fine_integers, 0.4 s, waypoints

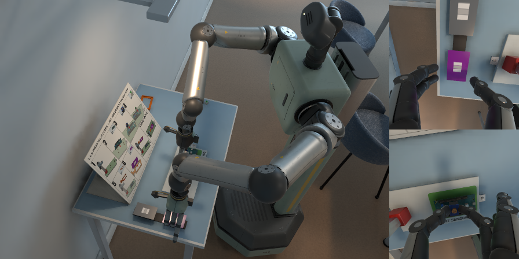R 488 21 840, -4 -8 -100, -44 -90 9, 11, tips 0 -15 144, 23 87 142, 0 14 146, -23 85 142. L 551 318 846, 2 5 -100, -37 -93 -6, 62, tips 0 41 145, 23 -39 147, 0 -39 147, -23 -103 129. Base. Camera 641 858 2037, -14 -62 -78, -99 13 7
48768,2111,83986,29788,-6870,-266,1113,0,-1516,14421,2303,8652,14155,0,1367,14613,-2303,8521,14190,55141,31795,84620,-30309,5838,-184,6151,0,4059,14530,2303,-3861,14653,0,-3862,14653,-2303,-10309,12866,0,0,0

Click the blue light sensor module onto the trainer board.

47007,3520,82278,30050,-5894,-301,11,0,921,13164,2303,8660,14153,0,-2348,12411,-2303,8121,14390,55179,31730,84613,-30297,5837,-174,6143,0,4086,14524,2303,-3910,14622,0,-3910,14622,-2303,-10248,12883,4,8,2
